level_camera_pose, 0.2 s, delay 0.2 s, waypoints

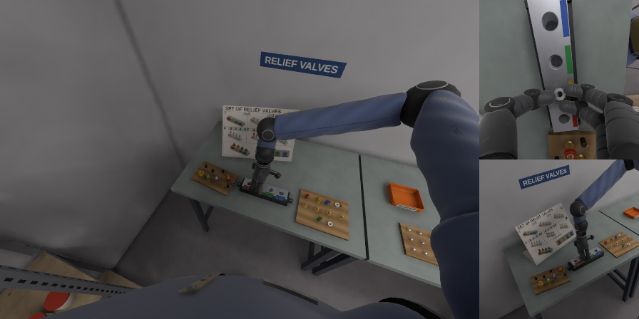R 100 779 474, 0 100 0, -52 0 -85, 8, tips 0 -17 159, 15 16 161, -15 11 159. Base. Camera 829, 0 77 64, 100 0 0
R525695368500600500448500415008t500500500i500500500m500500500 B500500500

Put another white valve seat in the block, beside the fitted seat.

R525694368500600501448501415005t500502499i500497498
